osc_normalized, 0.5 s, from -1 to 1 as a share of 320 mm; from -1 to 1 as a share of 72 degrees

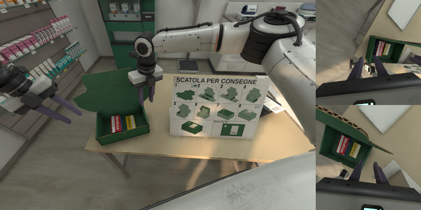R 530 -81 960, 4 7 -100, 28 -96 -5, 40. L 513 227 978, -1 -34 -94, 34 -88 31, 40. Base. Head -17 48. Camera 145 -23 1359, 64 -19 -74, -29 -96 0

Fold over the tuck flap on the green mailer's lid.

[0.095, -0.098, 0.197, 0.073, -0.043, 0.512, 0.38, 0.070, 0.083, 0.204, -0.401, 0.333, 0.347, 0.38, 0.000, 0.000, 0.000, 0.000, 0.000]
